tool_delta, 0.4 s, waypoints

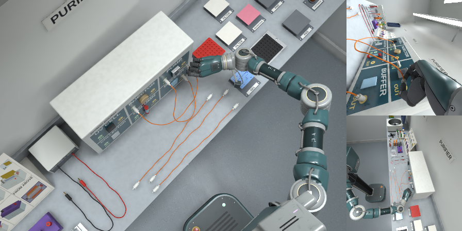R 72 1283 566, -78 54 31, -60 -52 -61, 3, tips 18 33 107, 18 57 109, 6 45 62, -10 44 56, -22 42 51. Base. Camera 1483, 1 96 28, 100 -1 0

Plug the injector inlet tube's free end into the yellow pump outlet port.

R495501510498505498498t501513492i503487491m500500500r500500500l500500500 B500500500
